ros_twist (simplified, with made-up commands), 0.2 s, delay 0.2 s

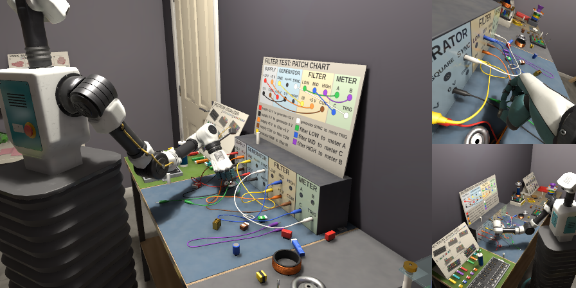R 481 -373 64, 22 -18 -96, -71 -70 -3, 0, tips 18 35 106, 21 48 107, 7 44 68, -10 41 61, -21 41 55. Base. Camera -617 -922 637, 83 47 -32, 48 -88 -3

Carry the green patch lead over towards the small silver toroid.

twist: {linear: {x: 0.000, y: 0.000, z: 0.000}, angular: {x: 0.00, y: 0.00, z: 0.00}}
gripper: {position: 0.011}
thumb: {thumb_x: 0.000, thumb_y: -0.019, thumb_z: 0.001}
index: {index_x: -0.008, index_y: 0.043, index_z: 0.003}
middle: {middle_x: 0.000, middle_y: 0.002, middle_z: 0.009}
ring: {ring_x: 0.000, ring_y: 0.002, ring_z: 0.006}
little: {little_x: -0.001, little_y: 0.000, little_z: 0.005}
cmd_vel: {linear: {x: 0.000, y: 0.000}, angular: {z: 0.00}}
